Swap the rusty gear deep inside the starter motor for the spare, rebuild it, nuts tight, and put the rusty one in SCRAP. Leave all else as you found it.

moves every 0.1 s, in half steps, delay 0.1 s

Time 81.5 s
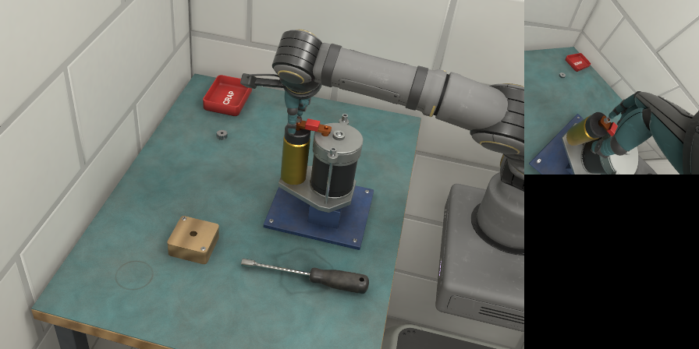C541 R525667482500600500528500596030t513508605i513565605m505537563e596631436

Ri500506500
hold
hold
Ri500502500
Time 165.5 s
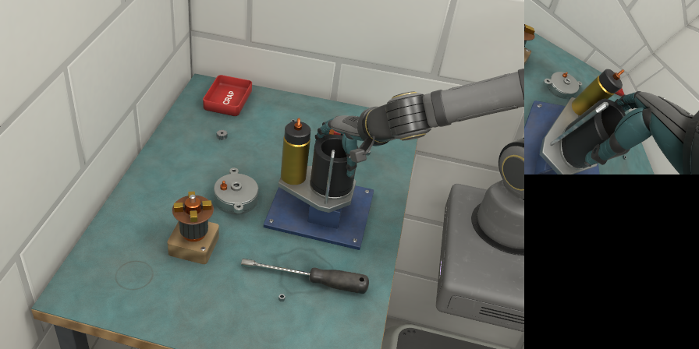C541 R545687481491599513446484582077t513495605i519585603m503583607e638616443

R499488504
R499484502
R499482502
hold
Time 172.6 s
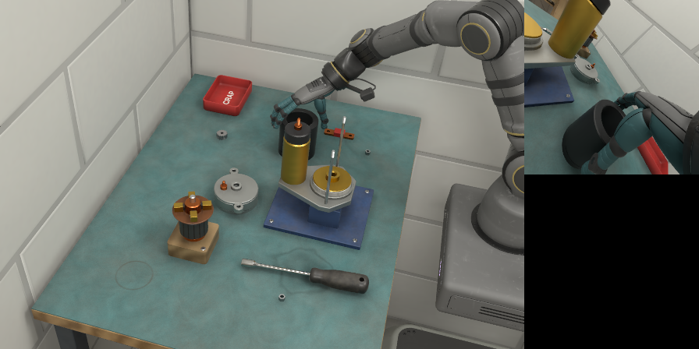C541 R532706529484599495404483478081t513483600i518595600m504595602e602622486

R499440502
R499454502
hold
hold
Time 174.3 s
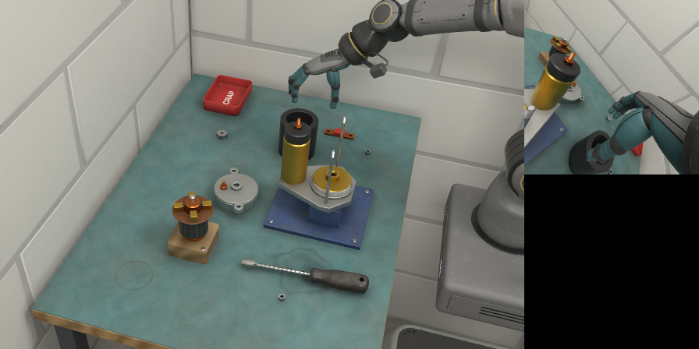C541 R536678514489599498402489514063t513498605i518574605m504574605e629611471

R516440434498552495500t501522500i500484499m500492499
R516450434498552493500t500501500i500499500m500499500
R516472434498552493500t500498499m500501500
R516494435498552493500t499494499i500506500m500503500
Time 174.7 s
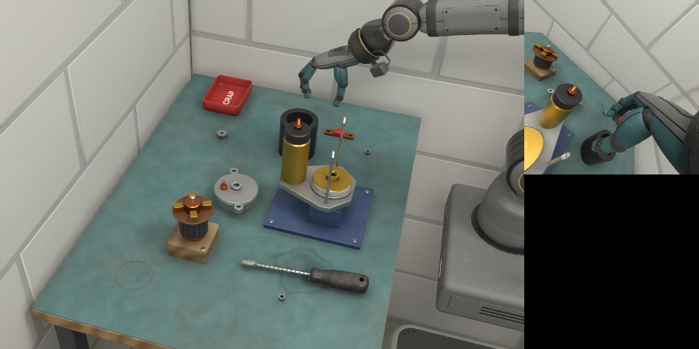C541 R539669503492600499408493540042t513512606i518565605m504568605e639612466

R516518435498552493500t500499499i500503500m500502500
R516536435498552493500
R516554435498552493500
R515570437498550493500
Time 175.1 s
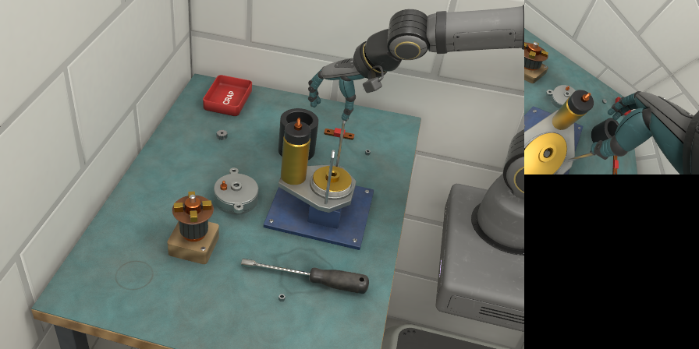C541 R542670493496600501422496563052t513507605i518571605m504571605e641612460

R512592445498544495500
R510608457498534495500
R507604471499522497500
R504586484
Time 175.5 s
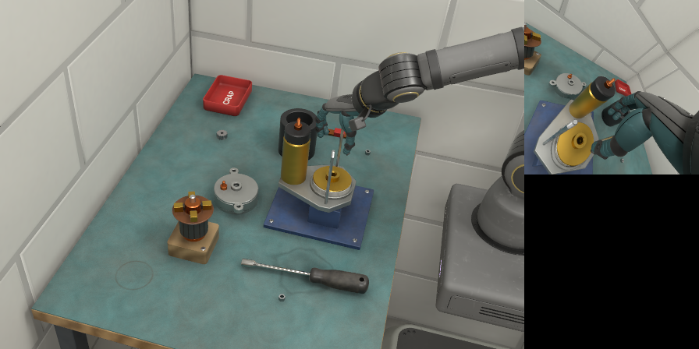C541 R544683484499600501440499580052t513507604i518571605m504572605e637612459

R503554493498506499500
R501528498
hold
hold
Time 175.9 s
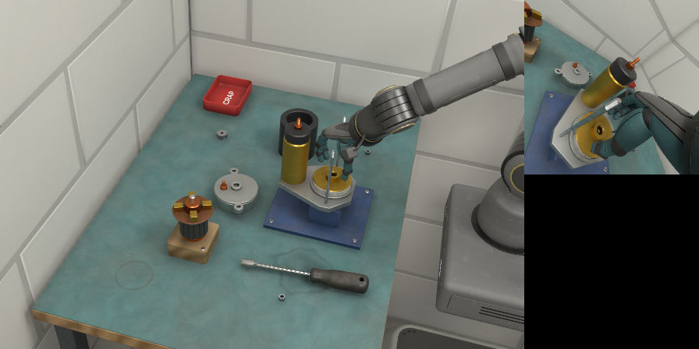C541 R545694481500600500444500583052t513507604i518571605m504572605e632611461

hold
hold
R499508502t500505500i500496500m500495500
R499518502
R499526502t500505500i500495500m500495500
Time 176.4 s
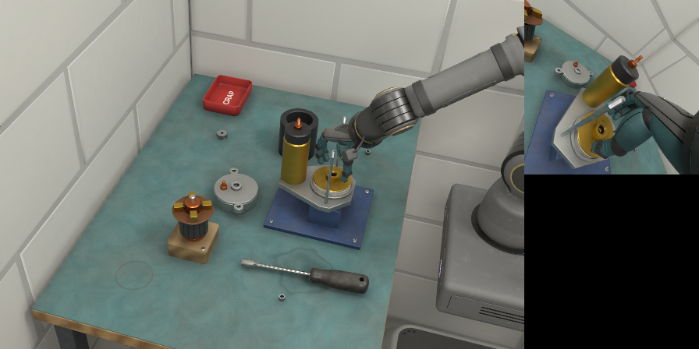C541 R545694481500600500444500583048t513509604i518570605m504570605e631611461

R499526504t500505500i500495500m500495500
R499518502i500495500m500495500
R499510502t500504500i500495500m500495500
Rt500504500i500495500m500495500
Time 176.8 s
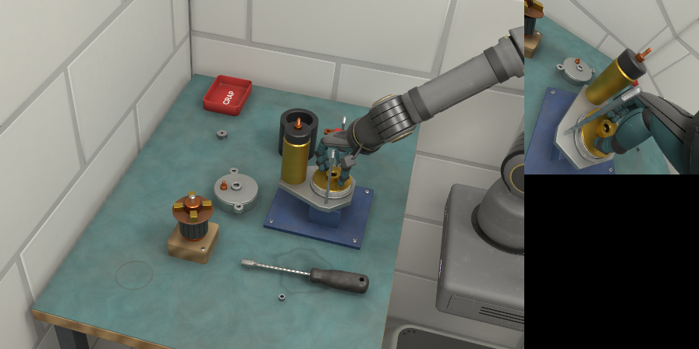C541 R545698481500600500444500583037t513514604i518564606m504563605e629611463

Rt500504500i500494500m500495500
R499502502500500500500t499504500i500494500m500495500
Rt499504500i500494500m500495500
Rt500504500i500494500m500495500
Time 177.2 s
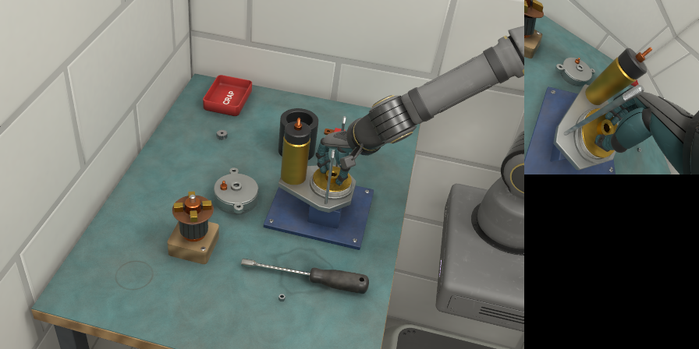C541 R545698481500600500444500583027t513518605i518559606m504558605e629611463

Rt500504500i500493500m500495500
Rt500500499i500493500m500495500
Rt500499500i500492500m500494500
Rt500501499i500495499m500499499
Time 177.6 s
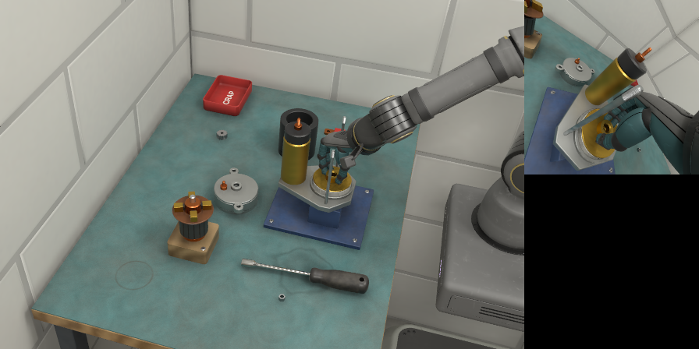C541 R545698482500600500445500583021t513519605i518554606m504553606e629611463

Rt501510499i500494498m500499499
Rt502519496i499491496m500497498
Rt502523494i499488495m500495498
Rm500494497
Ri499486495m500493497
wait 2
R499490502
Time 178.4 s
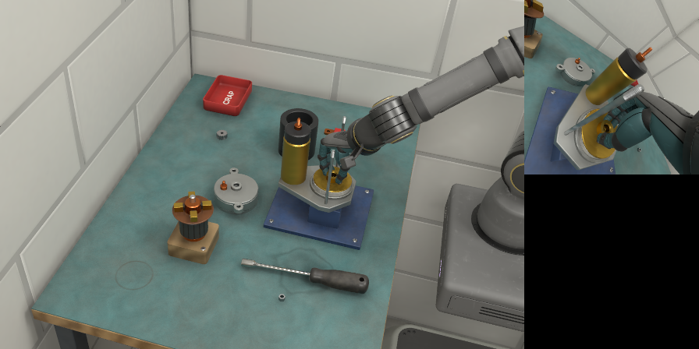C541 R545698481500600500444500583018t512521605i518552606m503551605e629611463

R499476502
R499452502t503518495i500488496m500495498
R500428500t502515496i500490497m500496499
R499396502
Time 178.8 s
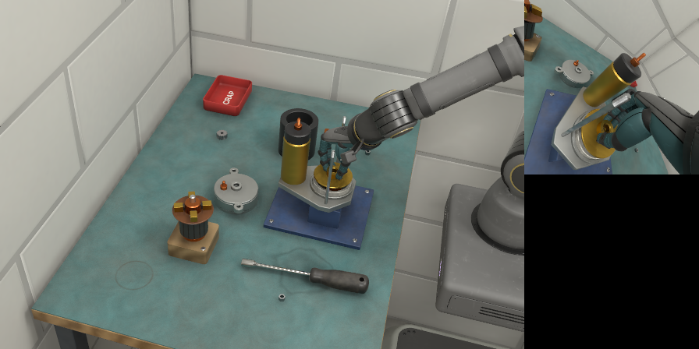C541 R545694481500600500445500583018t512521605i518552606m503551605e631611462

R497372501t502517495i499488496
R499360502t503519494i499487495m501494497
R500362504500496500500t503521493i499485494
R505386515500484500500t503520494i498485495
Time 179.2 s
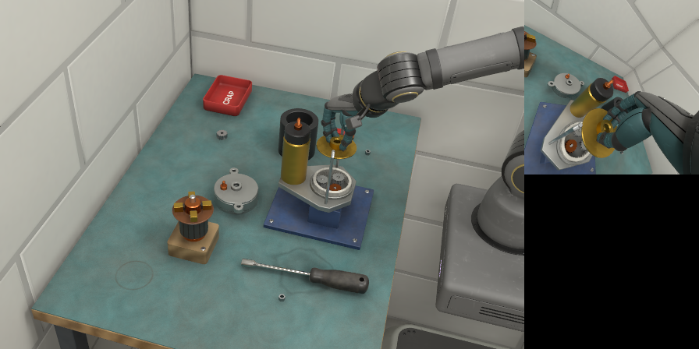C541 R544675482500600500445500583017t513522604i519552606m503551605e637612459

R508418531500470500500m500494498
R512452543500458500500
R513476550500452500500
R514490552500450500500
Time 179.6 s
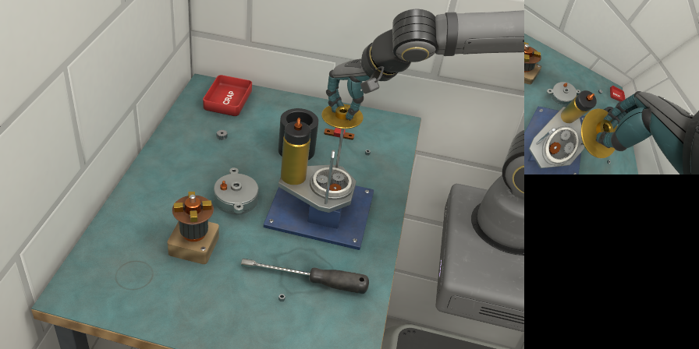C541 R546663486500600500432500574017t513522605i517552606m503551605e643613458

R514496552500448500500
R514498552500448500500
R516498553500446500500
R516500553502446501500t501521494
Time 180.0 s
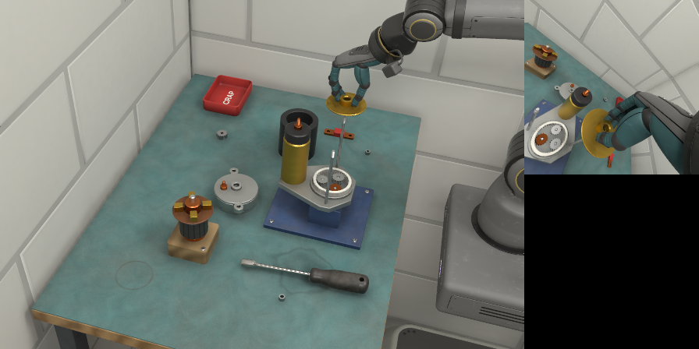C541 R548662493500600500415500552017t514522605i517552606m503551605e647613460

R514504554502446501500
R514510554502448501500
R513522552500448500500
R514550548500452500500
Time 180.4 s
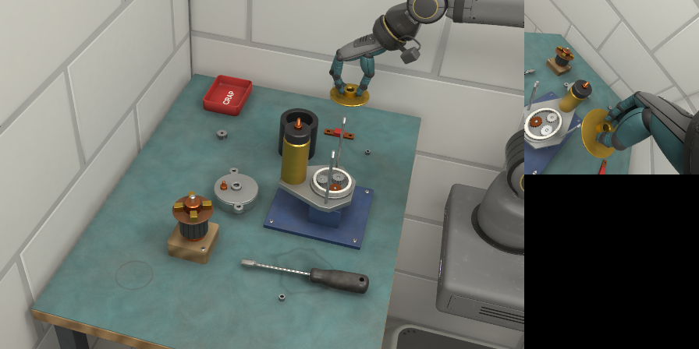C541 R551663502500600500404500526017t513522605i517553606m503551605e648613465

R512582543500456500500t500520493i500485494
R511614538500462500500
R510632536502466501500
R510644531502468501500
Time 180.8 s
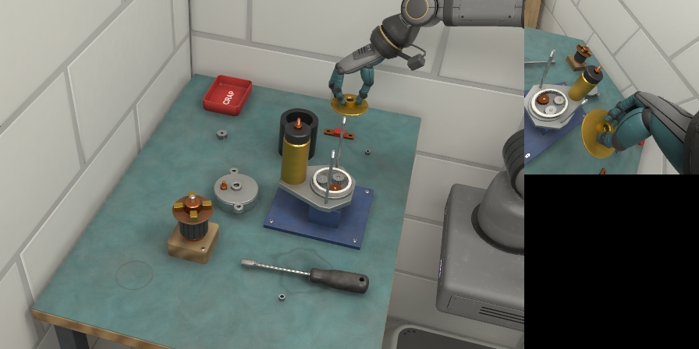C541 R553675508500600499400500503017t512522605i518552606m503551605e645612470

R510648531502470501500
R510648531503470499500
R509644533502472501500
R507630528504476501500e348526507
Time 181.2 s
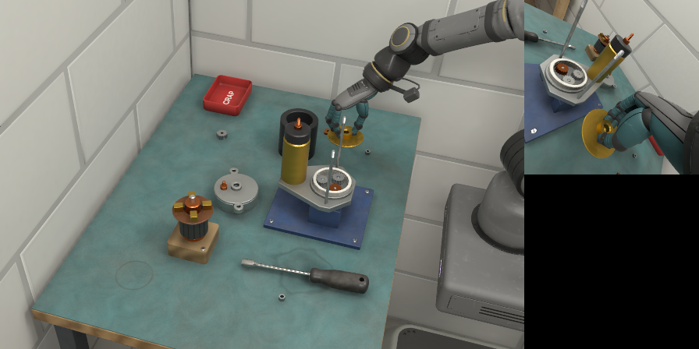C541 R554699512501600499401501486017t512522604i518552606m503551605e631611473

R504612523503482503500
R503582514
R502556507
R501530503500498500500
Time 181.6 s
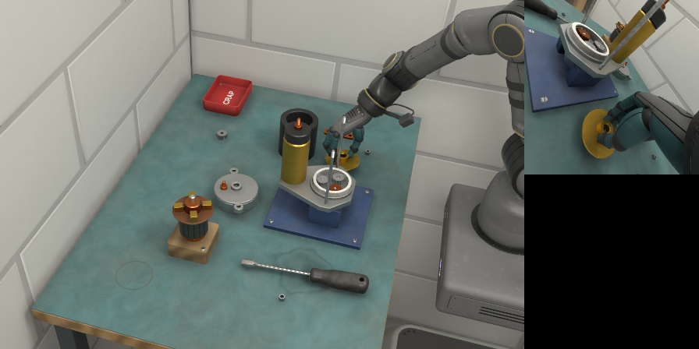C541 R555716516500600500403500477017t512522604i518552606m503551605e609615475

R500514500
hold
hold
hold
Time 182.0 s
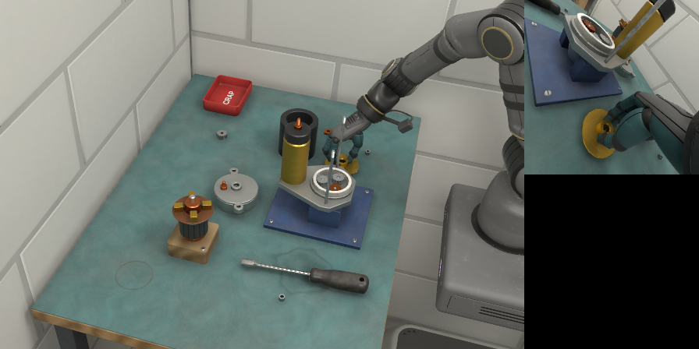C541 R555718516500600500403500476017t512521604i518552606m503551605e606617476

Rt501511498i500493498m500497499
R499500502t500501500i500499500m500499500
Rt500499500i500501500m500501500
Rt500499500i500502500m500502500
Rt500499500i500502500m500503500
Rt500498500i500503500m500503500
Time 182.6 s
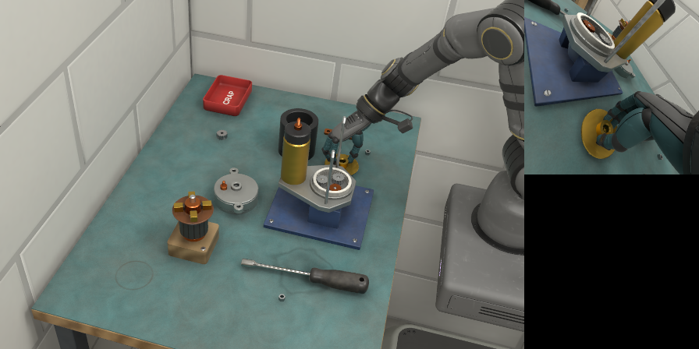C541 R555719516500600500403500476022t511519605i518554606m503553606e606617476

Rt501492499i499511499m500510499
Rt501488500i499517499m500515500
Rt501485500i500518499m500518500
Rt501483500i500517500m500519500
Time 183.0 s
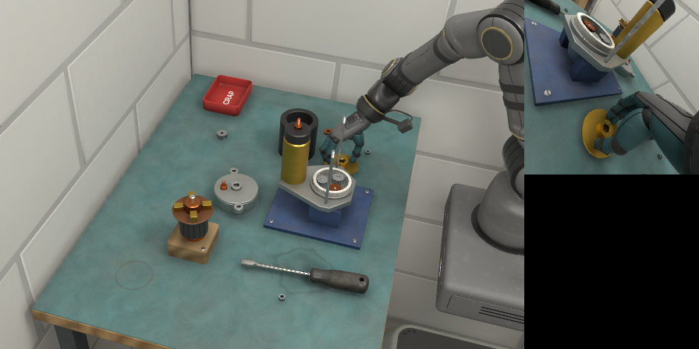C541 R555719516500600500403500476042t512511605i517566605m503564605e606617476

Rt501482499i500516500m500518500
Rt500485498i500514499m500516499
Rt500492499i500509499m500510500
hold
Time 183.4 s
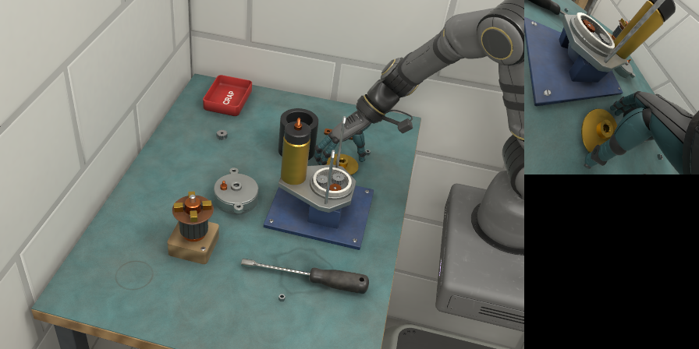C541 R555719516500600500403500476081t513491604i518586605m503585605e606617476

hold
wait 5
R498484499
R498460499
R497426492500508500500
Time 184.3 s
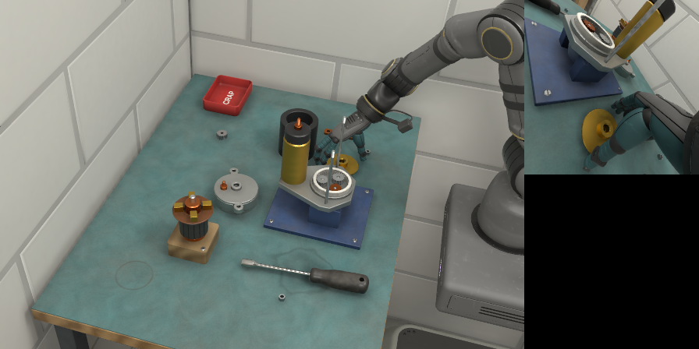C541 R555718516500600500403500476081t513490603i518588605m503588606e606617476

R495394479500518500500
R492376465500532500500
R486364456500540500500
R483360453499548502500
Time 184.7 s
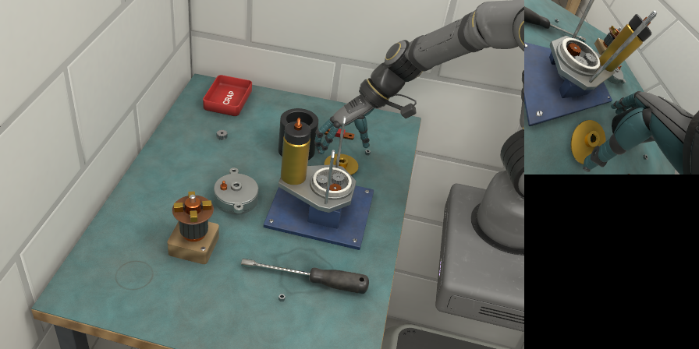C541 R554705513501600500401501483081t513490603i518588605m503588606e622612473

R482356452501550503500
R482358452503552503500
R484364451501554503500
R485386449502554501500
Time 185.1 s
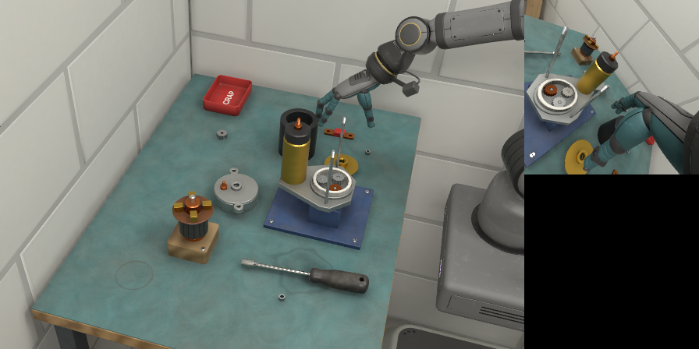C541 R552683505500600500400500508081t513490603i518588605m503588606e644612471

R484418447500554500500
R482452446500554500500
R482476446499554502500
R482500446499552502500
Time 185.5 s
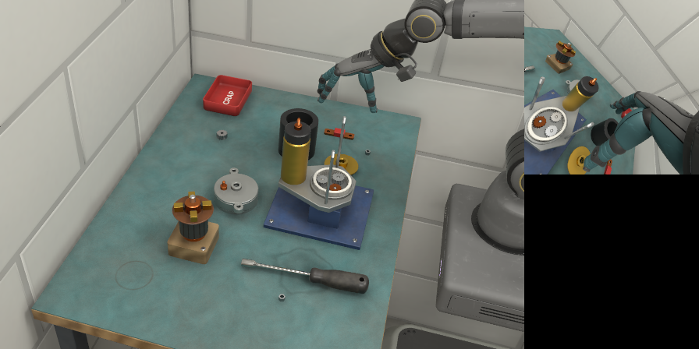C541 R550668497500600501407499536081t513490603i518588605m503588606e648613463

R484520447499552502500
R483552449499550502500
R484586451499550502500
R485614456499544502500
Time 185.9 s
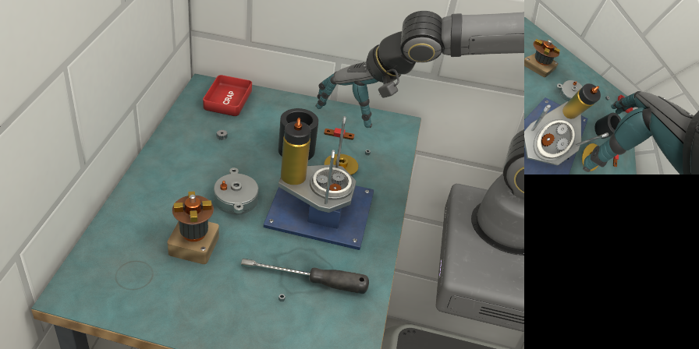C541 R547670489499600501420499560081t513490603i518588605m503588606e646613458

R489630462499538502500
R491624473499526502500
R496606483
R497574492
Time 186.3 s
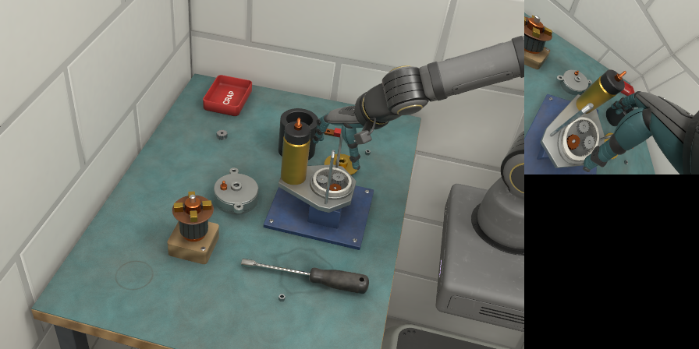C541 R545688482499600502435498576081t513490603i518588605m503588606e637612457

R499544497
R500520500
hold
hold
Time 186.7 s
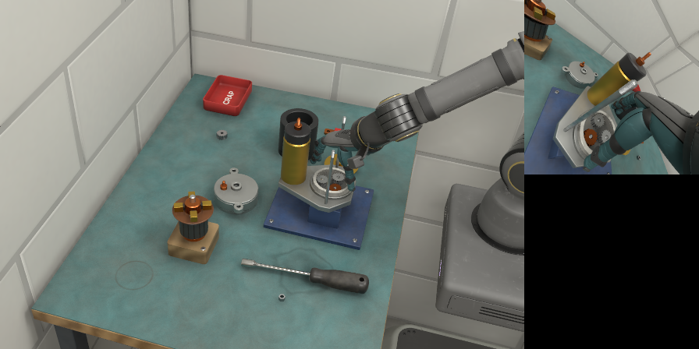C541 R545697481499600502437498578081t513490603i518588605m503588606e632612460

hold
R499514502
R497526501
R498526499
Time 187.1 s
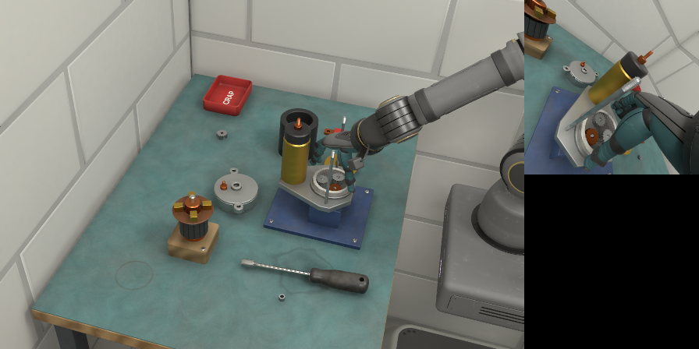C541 R545699481499600502437498578081t513490603i518588605m503588606e632611460

R499516502500502500500
R500508500
hold
hold
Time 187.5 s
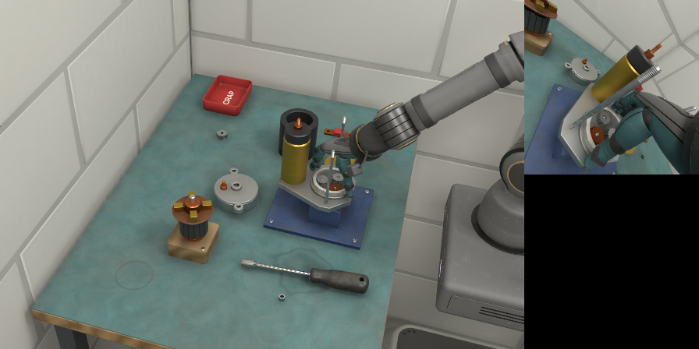C541 R545701481498600501438498578081t513490603i518588605m503588606e629611462

R499500502
Rt500501501i500497501m501498500
Rt500503501i500495501m501496500
Rt500504501
Rt500505501i500496500m500496500
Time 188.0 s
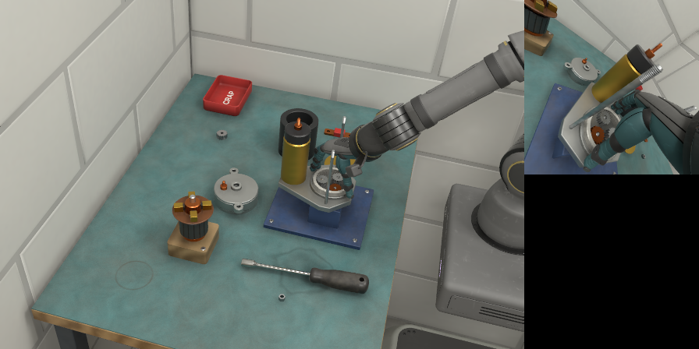C541 R545701481498600502438498578081t513491604i518586605m504587606e629611462

Rt500505501i500496500m500496500
Rt500505500i500496500m500496500
Rt500504500i500496500m500496500
Rt500499500i500501500m500496500
Rm500495500
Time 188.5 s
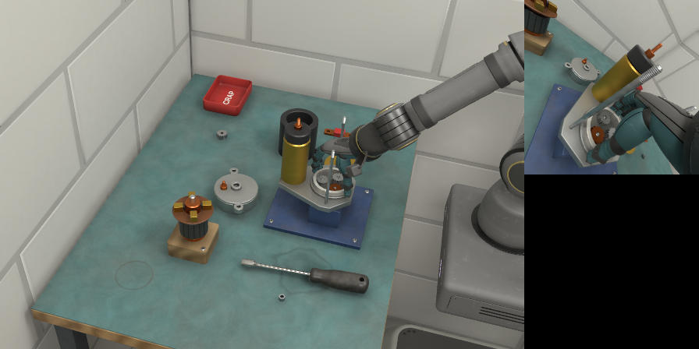C541 R545701481499600501438498578071t513497605i518580605m504581606e629611462

Rt500503500i500499500m500500499
Rt500510501i500494501m500498500
Rt500516501i500490501m500496500
Rt500517501i500489501m500494500
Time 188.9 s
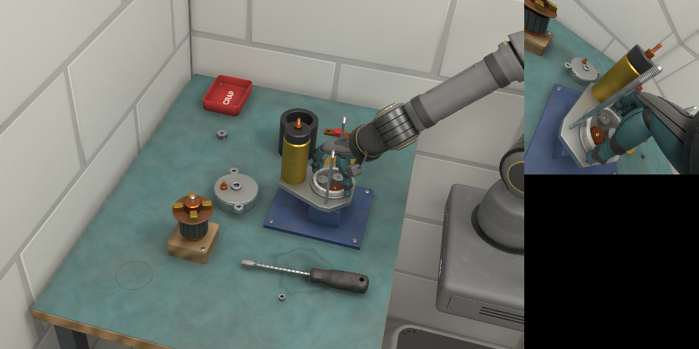C541 R545701481498600501438498578070t513497605i518580606m504580605e629611462

hold
Rt501515501
Rm500494500
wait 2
R499488502
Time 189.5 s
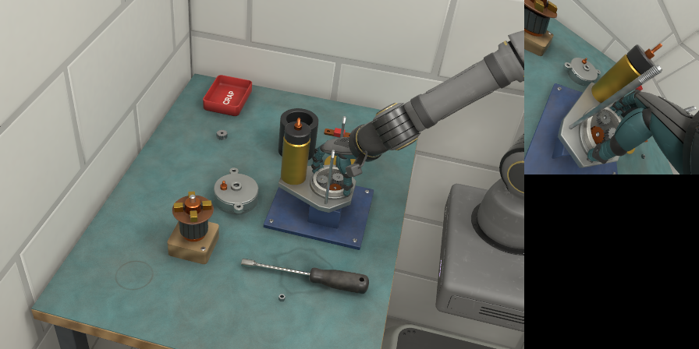C541 R545701481499600501438498578068t512499605i518579606m504580605e629611462

R499474502
R499448502
R499426502
R499394502
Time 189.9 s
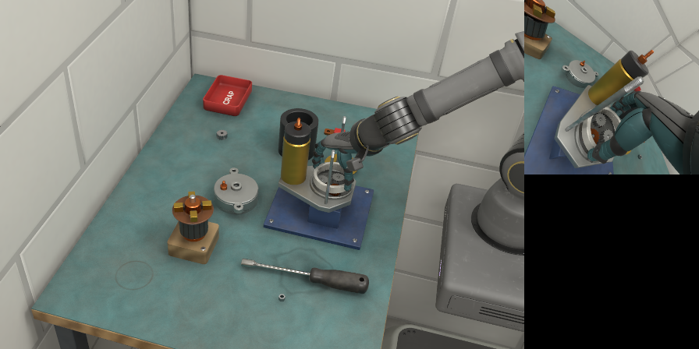C541 R545697481499600502438498578068t513499605i518579606m504579605e631611460

R500370500
R498354499
R499352497
R499372487499496497500
